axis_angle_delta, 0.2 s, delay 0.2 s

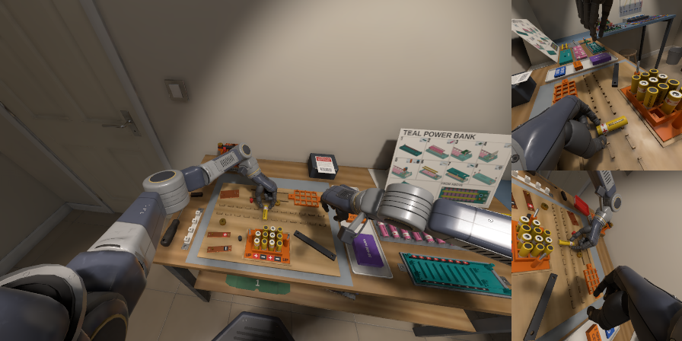R 434 -186 995, 15 -19 -97, 77 63 0, 10, tips 15 29 124, 15 64 125, 6 44 74, -10 40 65, -21 39 59. L 523 21 869, -42 0 -91, 0 100 0, 10, tips 15 -29 124, 15 -65 125, 6 -43 74, -10 -40 66, -21 -39 60. Base. Camera 117 10 1458, 71 9 -69, 13 -99 0

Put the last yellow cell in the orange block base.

right position: -3.8 -7.1 1.0; rotation: 0.77 0.62 -0.12 12.4; gripper: 1.0; thumb: 0.0 0.0 0.0; index: 0.0 0.0 0.0; middle: 0.0 0.0 0.0; ring: 0.0 0.0 0.1; little: 0.0 0.0 0.0
left position: -0.1 -0.1 0.1; rotation: 0.10 -0.99 -0.08 0.1; thumb: 0.0 0.0 0.0; index: 0.0 0.0 0.0; middle: 0.0 0.0 0.0; ring: 0.0 0.0 0.0; little: 0.0 0.0 -0.1
base: 0.0 0.0 0.0
